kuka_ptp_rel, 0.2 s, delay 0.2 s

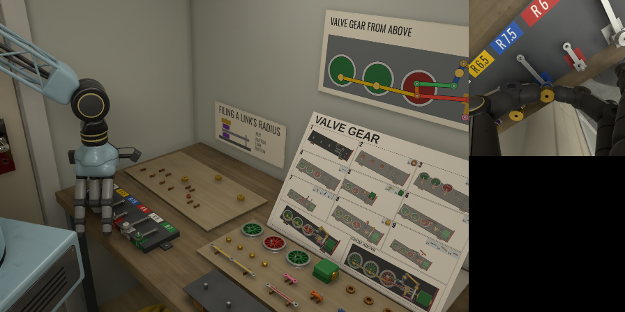R joints -59 62 -59 124 -100 -50 -70, 571 110 35, 0 0 -100, -95 -30 0, 12, tips 0 -19 157, 30 100 175, 0 16 159, -30 100 175. Torso joints 597. Base. Camera -212 -430 612, 87 23 -44, 26 -97 1

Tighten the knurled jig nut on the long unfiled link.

PTP_REL {A1 -0.31, A2 0.44, A3 -0.47, A4 0.02, A5 0.38, A6 -0.57, A7 10.63}
GRIP(0.0)
SET_index({index_x 0.0, index_y -1.3, index_z 0.6})
SET_ring({ring_x 0.0, ring_y -1.2, ring_z 0.5})
